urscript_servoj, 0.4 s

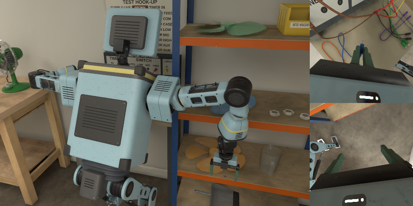R joints 50 116 -97 125 -126 19 -146, 103 -545 713, 0 -1 -100, 0 -100 1, 110. L joints 113 89 -88 128 93 -45 -8, 458 313 930, 46 -48 -75, -71 -70 1, 11. Torso joints 379. Base. Camera -915 -597 1611, 83 34 -44, 37 -93 -3
servoj([0.8688, 2.0183, -1.6853, 2.1842, -2.1936, 0.3243, -2.5524]) # right
rq_move(0) # right
servoj([1.9651, 1.5471, -1.5436, 2.2357, 1.6200, -0.7848, -0.1464]) # left
rq_move(230) # left
set_torso([0.379])
set_base([0.000, 0.000, 0.0000])

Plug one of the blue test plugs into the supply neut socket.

servoj([0.8694, 2.0135, -1.6871, 2.1807, -2.1948, 0.3255, -2.5512]) # right
servoj([2.0631, 1.4339, -1.6330, 2.3230, 1.0526, -0.9312, 0.7517]) # left
rq_move(255) # left
set_torso([0.381])
set_base([0.000, 0.000, -0.0001])
